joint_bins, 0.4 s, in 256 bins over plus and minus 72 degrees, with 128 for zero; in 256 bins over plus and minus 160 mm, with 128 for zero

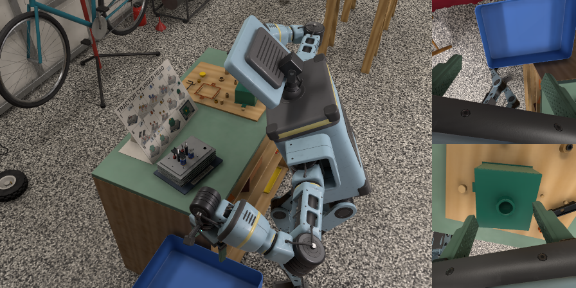R joints 109 114 -81 131 95 -91 13, 253 -508 146, 0 0 -100, 5 -100 0, 76. L joints 96 87 -46 107 97 -115 65, 374 512 258, 0 0 -100, 70 -72 0, 110. Torso joints 425. Base. Camera 277 1221 1399, 6 -71 -70, -100 -5 -4

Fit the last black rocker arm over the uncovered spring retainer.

130 143 119 111 124 131 84 177 128 128 128 128 128 128 128 255 129 128 128 128
